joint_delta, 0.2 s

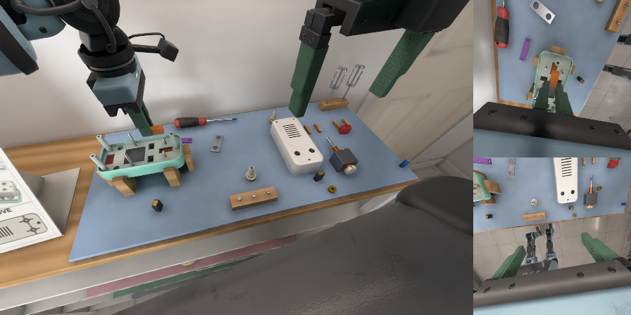R joints 142 48 -68 121 -52 113 -95, 328 -208 299, 0 0 -100, 0 -100 0, 110. L joints 139 19 -100 87 -69 88 -29, 514 59 166, 0 0 -100, -100 10 0, 13. Torso joints 405. Base. Head -19 52. Camera 185 -24 424, 58 -20 -79, -33 -94 0

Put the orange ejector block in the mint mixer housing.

L498501499503498498500497
